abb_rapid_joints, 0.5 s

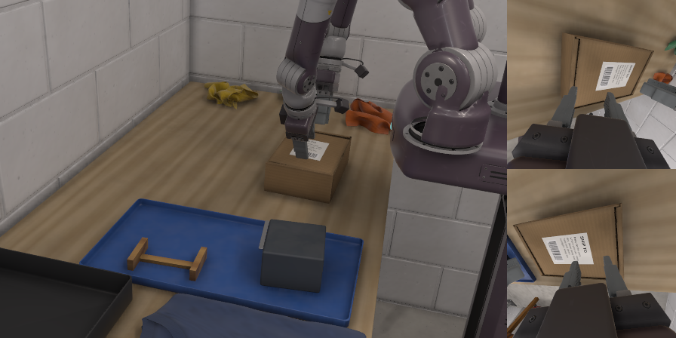R joints 25 22 38 107 37 25 -60, 339 -257 929, -1 29 -96, -1 -96 -29, 42. L joints -27 27 38 102 90 28 -62, 341 -73 933, -5 -51 -86, -2 -86 51, 49. Torso joints 783. Base. Camera 114 1182 1476, 24 -87 -44, -95 -29 6
T_ROB_R: MoveAbsJ [25.0,22.4,38.2,106.9,37.1,24.9,-59.7], vmax, fine, tool0;
T_ROB_R: g_MoveTo 41.6;
T_ROB_L: MoveAbsJ [-26.9,27.3,38.0,102.2,89.9,28.4,-61.5], vmax, fine, tool0;
T_ROB_L: g_MoveTo 49.2;
Set_torso [783.5];
Set_base [0.0,0.0,0.0];

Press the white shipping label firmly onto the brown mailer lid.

T_ROB_R: MoveAbsJ [33.2,19.1,26.4,111.9,9.9,35.8,-42.1], vmax, fine, tool0;
T_ROB_R: g_MoveTo 75.6;
T_ROB_L: MoveAbsJ [-26.8,25.3,17.0,119.5,53.0,27.2,-25.6], vmax, fine, tool0;
T_ROB_L: g_MoveTo 76.0;
Set_base [-0.1,0.1,0.0];
